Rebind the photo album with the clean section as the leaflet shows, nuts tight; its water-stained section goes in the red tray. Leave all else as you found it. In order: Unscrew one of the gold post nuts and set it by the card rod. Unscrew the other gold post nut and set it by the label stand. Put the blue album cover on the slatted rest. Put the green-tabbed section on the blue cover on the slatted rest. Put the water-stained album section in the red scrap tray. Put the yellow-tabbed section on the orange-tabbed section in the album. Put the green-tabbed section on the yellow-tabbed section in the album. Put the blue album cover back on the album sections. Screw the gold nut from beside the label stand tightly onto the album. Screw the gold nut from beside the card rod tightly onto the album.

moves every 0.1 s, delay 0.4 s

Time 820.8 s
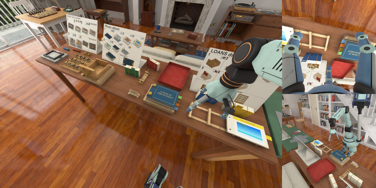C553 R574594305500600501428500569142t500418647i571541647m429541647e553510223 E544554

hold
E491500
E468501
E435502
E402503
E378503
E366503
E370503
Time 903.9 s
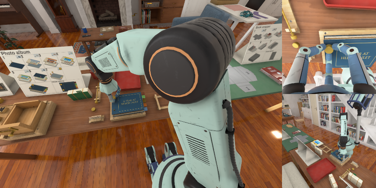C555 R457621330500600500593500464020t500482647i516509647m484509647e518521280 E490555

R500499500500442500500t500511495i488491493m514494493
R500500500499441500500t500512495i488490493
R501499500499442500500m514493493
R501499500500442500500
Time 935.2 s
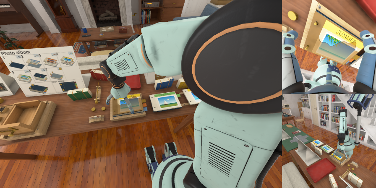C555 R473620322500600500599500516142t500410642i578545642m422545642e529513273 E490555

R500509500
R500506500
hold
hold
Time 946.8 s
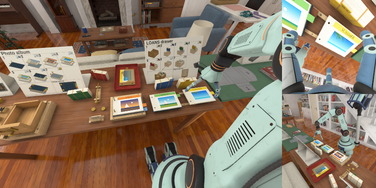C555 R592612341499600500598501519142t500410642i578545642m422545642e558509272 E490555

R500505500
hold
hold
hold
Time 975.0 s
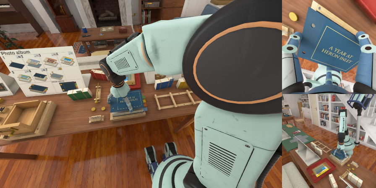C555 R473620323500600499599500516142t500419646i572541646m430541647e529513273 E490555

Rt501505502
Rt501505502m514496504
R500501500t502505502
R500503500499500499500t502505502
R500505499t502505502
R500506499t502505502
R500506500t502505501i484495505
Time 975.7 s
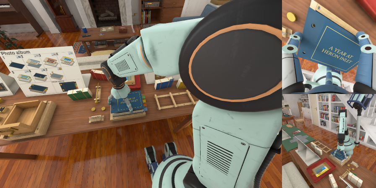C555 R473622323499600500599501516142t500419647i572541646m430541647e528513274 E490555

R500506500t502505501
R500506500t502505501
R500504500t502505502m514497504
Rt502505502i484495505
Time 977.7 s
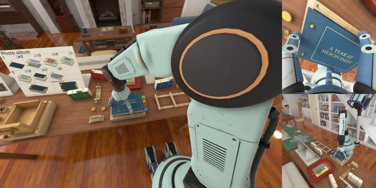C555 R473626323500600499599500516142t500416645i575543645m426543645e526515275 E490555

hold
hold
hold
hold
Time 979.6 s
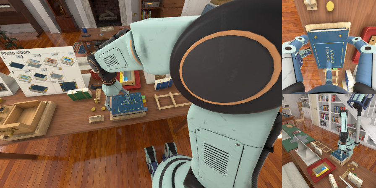C555 R464614322500600498533501595105t500434647i550529647m451528647e525514274 E490555

R487501499500455500500t500509500i489494500m511494500
R487500500500455500500t500510500i489494500m511494500
R487500499499456501500t500512500i494497500m505497500
R488500499499456501500t500512500i495497500m504498500
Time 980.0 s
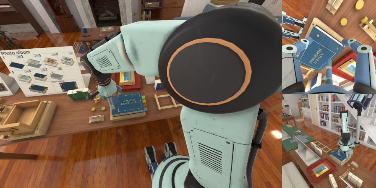C555 R458614321500600499465501594080t500445647i539522647m462522647e522516274 E490555

R488500499500455501500t500513500i497498500
R487500499500455501500t500502499i497498499m503498499
R486500499500454500500t500504499i493496498m507496498
R487500499500455500500t500502499i499499499m502499499
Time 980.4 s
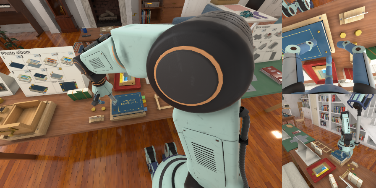C555 R453614321500600499414501551054t500457647i527516647m474515647e518518276 E490555

R488501499500455501500t500507499i496497499m504498499
R487501499500455501500t500509498i493496497m506496497
R487502499500455500500t500500501i501501501m498501501
R488506499500461500500t500500501i504503502m495503502
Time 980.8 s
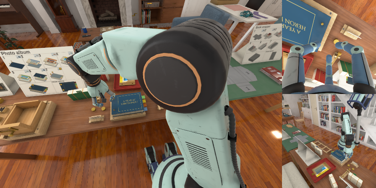C555 R447614321500600500401500484043t500466647i523514646m477513646e514520276 E490555

R491512499500467501500
R494520500500478501500m497502501
R497527500500488500500
R499528500500495500500
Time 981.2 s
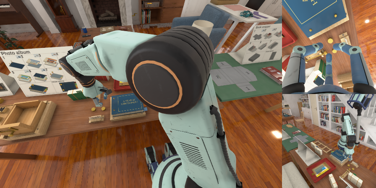C555 R441615320500600500433500426030t500474645i518510644m482510644e510523277 E490555

R500524500
R501514500
hold
hold
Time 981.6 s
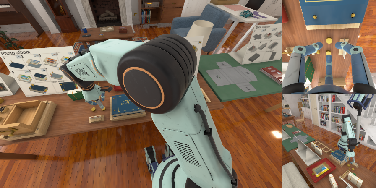C555 R438623320500600500464500407040t500472647i524514647m476514647e507526279 E490555

hold
hold
hold
hold
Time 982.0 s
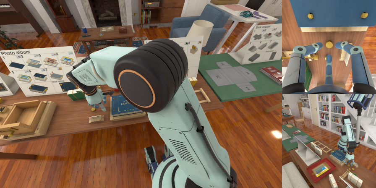C555 R439630320500600500464500407040t500472647i524514647m476514647e505528280 E490555

R499508500500499500500
R498516499
R499516499
R500512500
R500510500
R500509500
R500505500
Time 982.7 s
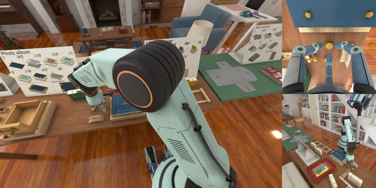C555 R438633320500600500465500406040t500472647i524514647m476514647e504529281 E490555

R500502500
Rt500505500i495497500m504497500
hold
Rt500505500
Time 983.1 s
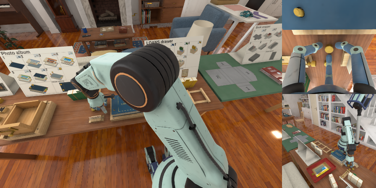C555 R438638320500600500465500406040t500472647i524514647m476514647e502531282 E490555

Rt500505500i495497500m505498500
Rt500505500i495497500m504498500
Rt500505500i495497500m504498500
Rt500505500i495497500m504497500
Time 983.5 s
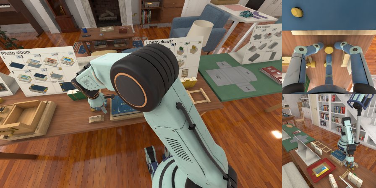C555 R438638320500600500465500406034t500475647i521512647m478512647e502531282 E490555

Rt500501500i495497500m504498500
Rt500502499i496498498m503498499
Rt500506497i491495495m508495496
Rt500511495i486492492m513493493
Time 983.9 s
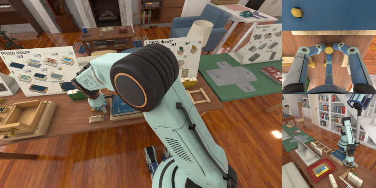C555 R438638320500600500465500406023t500481647i517510647m482510647e502531282 E490555

Rt500512494m513492492
Rt500511495
hold
Rm512493494
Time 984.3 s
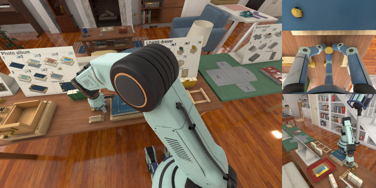C555 R438638320500600500465500406021t500482647i515509647m484509647e502531282 E490555

hold
hold
R500489500
R500477500
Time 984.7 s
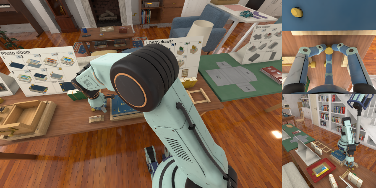C555 R438638320500600500465500406019t500483646i514509646m484509646e502531282 E490555

R500469500
R500468500
R500466501500499500500
R502467501500497500500
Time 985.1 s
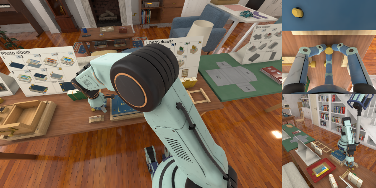C555 R438637320500600500465500406019t500483646i514509646m484509646e503530281 E490555

R507472503500491500500
R511477507500483500500
R516484510500476500500
R519492511499472500500
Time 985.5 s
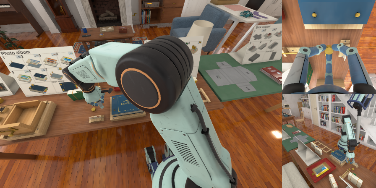C555 R438623320500600500466500406019t500483646i514509646m484509646e507526279 E490555

R520497510499471499500
R520499511500471499500
R520500511500470500500
R520501510500472500500
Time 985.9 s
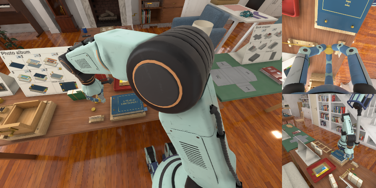C555 R443612323499600500489500401019t500483646i514509646m484509646e512522277 E490555

R517504508500477500500
R511506506500483500500
R506505503500491500500
hold
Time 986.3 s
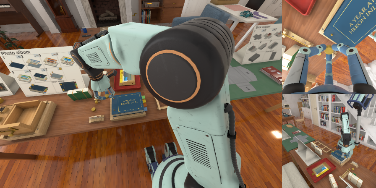C555 R452612327500600500533500405019t500483646i514509646m484509646e517520278 E490555

Ri488492493m512492493
hold
hold
hold
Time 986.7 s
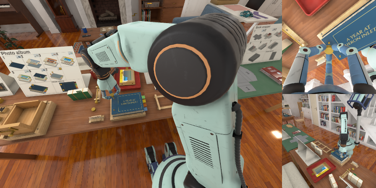C555 R457614330500600500556500417019t500483646i514509646m484509646e519519278 E490555

hold
R500508501
R500516502
R500517502
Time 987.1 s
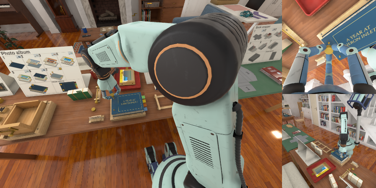C555 R457614330500600500556500417019t500483646i514508646m484509646e519519278 E490555

R500512500
R500508500
R500506500
hold
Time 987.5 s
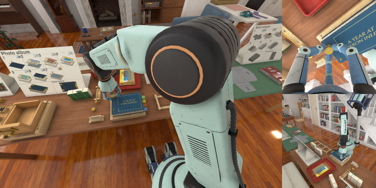C555 R457618330500600500556500417019t500483646i514508646m484509646e518520279 E490555

hold
hold
R500500500500524500500
R500500500500548500500
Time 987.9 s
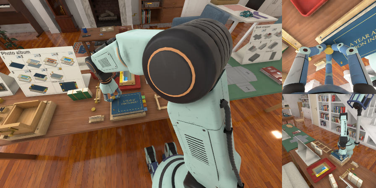C555 R457622330500600500556500417019t500483646i514508646m484509646e517521281 E490555

R500500500500557500500
R500500500501558500500
R499500500500558499500
R499500500500559500500
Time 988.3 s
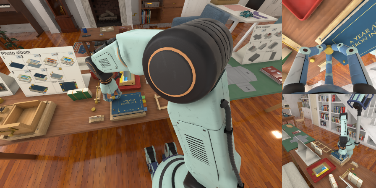C555 R457622330500600500535500406019t500483646i515508646m484509646e517521280 E490555

R499500500500559500500
R499500500500559500500
R499500500500558500500
R499500500501557500500i487494493m511491494
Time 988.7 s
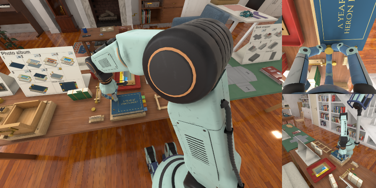C555 R457622330500600500451500413019t500483646i515508646m485509646e517521280 E490555

R499500500501558500500
R499500500500558500500
R499500500500559500500
R499500501500557500500
